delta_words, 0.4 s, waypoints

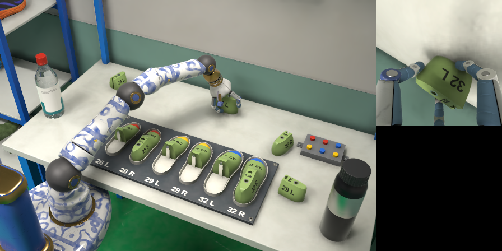R 178 1115 1442, 42 88 21, -78 24 58, 71, tips 0 -42 147, 39 22 147, -38 21 147. Base. Camera 1156, 0 65 76, 100 -1 0

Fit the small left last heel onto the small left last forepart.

R right 0 close 20t500512496i479491495m521489494 B500500500
